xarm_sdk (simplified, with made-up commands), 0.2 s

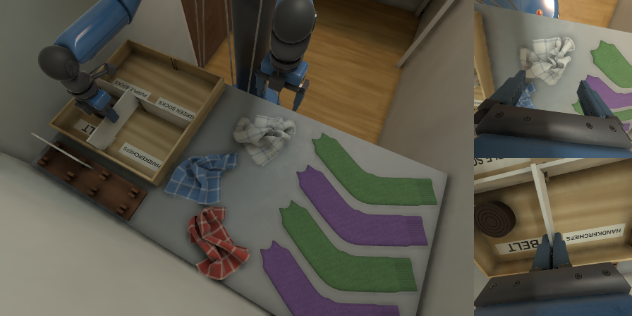R 509 -164 110, 0 0 -100, -3 100 0, 9. L 268 283 206, 0 0 -100, 0 100 0, 94. Base. Camera 647 399 731, -31 -22 -93, -49 87 -4
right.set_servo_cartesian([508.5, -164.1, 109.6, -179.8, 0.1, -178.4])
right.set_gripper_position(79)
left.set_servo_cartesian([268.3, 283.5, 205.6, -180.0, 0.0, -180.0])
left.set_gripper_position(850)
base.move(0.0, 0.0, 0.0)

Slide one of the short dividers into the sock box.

right.set_servo_cartesian([507.9, -164.1, 108.9, -179.8, -0.1, -178.4])
right.set_gripper_position(4)
